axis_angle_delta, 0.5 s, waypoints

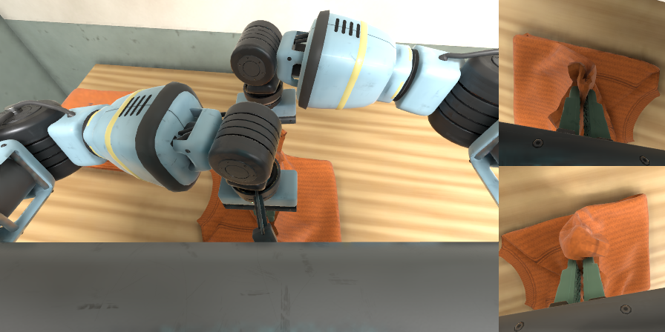R 481 -51 160, -1 -18 -98, -11 -98 18, 6. L 302 -31 161, -1 -16 -99, 12 98 -17, 7. Base. Head 0 57. Camera 145 0 570, 54 0 -84, 0 -100 0

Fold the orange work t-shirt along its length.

right position: 0.3 3.5 -4.9; rotation: -0.99 -0.15 0.07 9.3; gripper: 0.4
left position: 0.3 3.6 -5.0; rotation: -0.99 0.12 0.00 9.2; gripper: 0.4
base: 0.0 0.0 0.0
